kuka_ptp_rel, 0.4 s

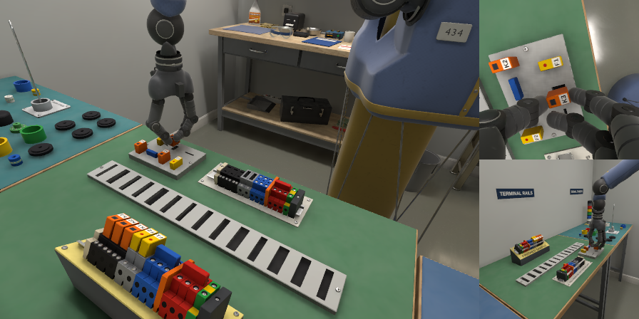R joints 10 120 -40 122 -51 11 -30, 404 -713 63, 0 0 -100, -79 61 0, 10, tips 0 -25 177, 15 21 179, -15 -5 167. Torso joints 629. Camera 983 -429 418, -81 -15 -56, -21 98 5

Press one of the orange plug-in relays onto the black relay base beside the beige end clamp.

PTP_REL {A1 -7.78, A2 -1.48, A3 14.35, A4 1.44, A5 -6.92, A6 3.13, A7 7.51}
GRIP(7.0)
SET_thumb({thumb_x 0.0, thumb_y 6.7, thumb_z -2.2})
SET_index({index_x 0.0, index_y -5.8, index_z -1.9})
SET_middle({middle_x 0.0, middle_y -5.1, middle_z -1.9})
